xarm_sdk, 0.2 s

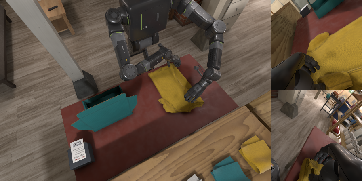R 235 129 33, 0 0 -100, 7 100 0, 37, tips 15 20 125, 21 72 126, 4 71 125, -14 75 122, -29 75 110. L 535 75 38, 0 2 -100, -18 98 2, 37, tips 15 -20 125, 22 -72 126, 4 -72 125, -13 -72 122, -29 -74 110. Base. Camera 774 -422 932, -45 18 -88, 44 90 -5
right.set_servo_cartesian([235.5, 129.3, 33.5, 179.8, -0.1, 175.7])
right.set_gripper_position(324)
right.move_thumb(15.2, 20.0, 124.8)
right.move_index(21.1, 72.2, 126.3)
right.move_middle(3.9, 71.1, 125.4)
right.move_ring(-13.6, 74.6, 122.2)
right.move_little(-29.0, 75.2, 110.4)
left.set_servo_cartesian([534.8, 74.7, 37.7, 179.1, 0.0, -169.9])
left.set_gripper_position(329)
left.move_thumb(15.1, -20.1, 124.8)
left.move_index(22.4, -72.2, 125.8)
left.move_middle(3.7, -72.4, 125.1)
left.move_ring(-12.8, -72.4, 122.5)
left.move_little(-28.9, -74.2, 110.2)
base.move(0.0, 0.0, 0.0)

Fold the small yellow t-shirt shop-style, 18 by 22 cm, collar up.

right.set_servo_cartesian([235.5, 124.0, 32.5, 179.9, -0.1, 175.7])
right.set_gripper_position(433)
right.move_thumb(14.6, 14.3, 124.4)
right.move_index(21.1, 78.2, 125.3)
right.move_middle(4.5, 78.7, 125.8)
right.move_ring(-12.6, 78.6, 121.2)
right.move_little(-28.0, 80.2, 109.4)
left.set_servo_cartesian([534.9, 69.4, 37.5, 179.1, 0.0, -169.9])
left.set_gripper_position(435)
left.move_thumb(15.1, -15.1, 123.8)
left.move_index(21.2, -78.7, 124.8)
left.move_middle(4.1, -78.9, 125.0)
left.move_ring(-12.3, -78.9, 122.0)
left.move_little(-27.9, -80.2, 109.2)
